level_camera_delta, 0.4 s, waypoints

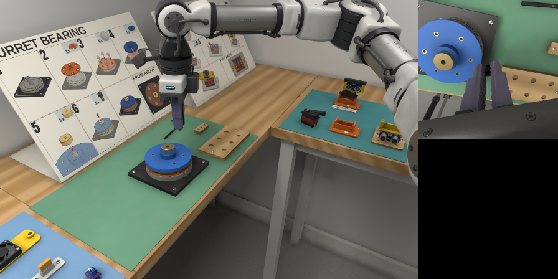R -68 359 644, 0 100 1, 12 -1 99, 9. Base. Camera 453, 0 53 85, 100 0 0

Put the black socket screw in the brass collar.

R478502445500486500492 B500500500
